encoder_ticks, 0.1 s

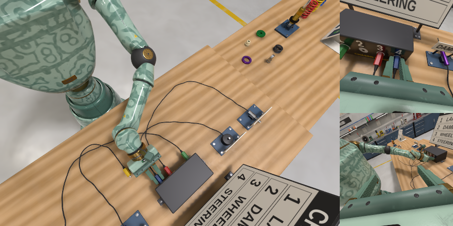R joints 23 49 14 113 -88 109 -72, 380 -261 332, 6 97 -25, 98 -9 -15, 110. L joints 64 11 -78 64 24 -67 -85, 691 77 53, 82 5 -57, 6 -100 0, 16. Torso joints 358. Base. Camera 709 83 724, -28 26 -92, 60 80 4
2309,2603,2209,3333,1046,3284,1225,110,2781,2172,1164,2773,2322,1289,1076,16,358,0,0,2048

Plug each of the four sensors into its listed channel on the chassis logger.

2308,2603,2211,3334,1046,3284,1226,110,2780,2174,1164,2778,2323,1286,1077,0,358,0,0,2048
